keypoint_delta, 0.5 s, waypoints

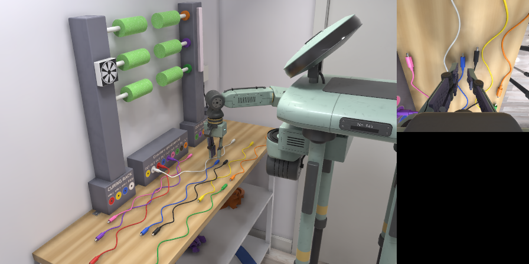R 53 697 1359, 1 100 2, 88 0 -47, 19. Base. Camera 753, -1 40 92, 100 3 0

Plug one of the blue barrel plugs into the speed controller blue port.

R501536501 B500500500
